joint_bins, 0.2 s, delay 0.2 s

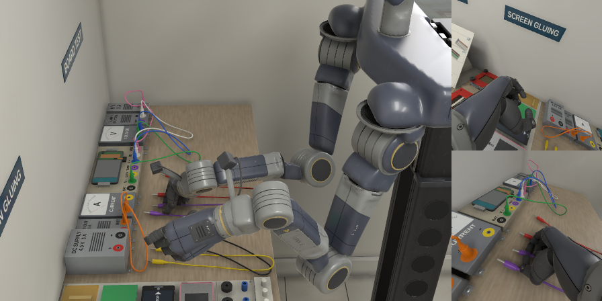R joints -58 37 41 66 -65 -87 118, 543 -77 -4, 43 1 -90, -1 -100 -2, 0, tips 17 36 106, 19 56 107, 6 44 71, -10 40 63, -21 39 57. L joints 26 26 8 117 34 -90 40, 514 296 243, 50 -63 -59, -78 -62 0, 14, tips 17 -27 106, 17 -68 108, 6 -44 74, -10 -40 66, -21 -39 60. Torso joints 614. Base. Camera 430 1170 999, -3 -83 -55, -100 3 1

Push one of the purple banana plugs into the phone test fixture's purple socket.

128 129 127 132 128 125 124 0 128 128 128 128 128 128 128 128 126 128 128 127 128 128 127 128 128 128 128 128 128 128 38 128 128 128 128 128 128 128 128 128 128 128 128 128 128 128 128 128 128 128
